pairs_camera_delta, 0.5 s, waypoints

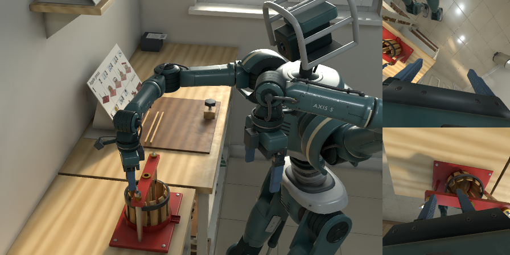R -185 163 1538, 0 87 50, -24 -48 84, 50. L 160 99 1142, -1 85 52, 36 49 -79, 110. Base. Camera 1158, 1 -85 -52

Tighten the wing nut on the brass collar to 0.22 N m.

R: position x=+44 y=+4 z=-6 rotation rx=+0.1 ry=+0.1 rz=-0.1 | L: position x=+0 y=+0 z=+0 | base forward=+0 left=+0 turn_left=+0.0
